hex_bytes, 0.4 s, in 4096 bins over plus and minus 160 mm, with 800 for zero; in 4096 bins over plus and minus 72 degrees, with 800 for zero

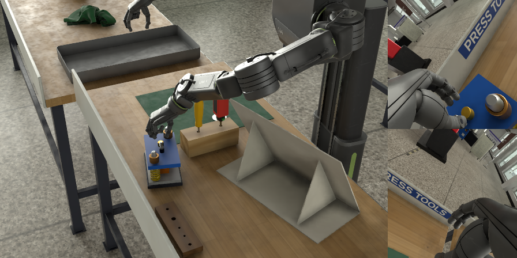R -207 790 1827, 0 100 0, -97 0 -26, 48, tips 13 10 105, 20 70 106, 5 70 106, -8 34 55, -18 33 50. L -111 965 1390, -2 100 0, 100 2 2, 24, tips 13 -21 105, 20 -58 106, 5 -58 105, -9 -34 55, -19 -34 49. Base. Camera 1093, 0 56 83, 100 1 0

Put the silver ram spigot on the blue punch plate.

AEC514A277F77F76A9B1D8068677F77FA79C7FB8007967F08018097EF7F78087F94C092856C7F78027A3B36800800800800800800800800800800800800800800800800800800
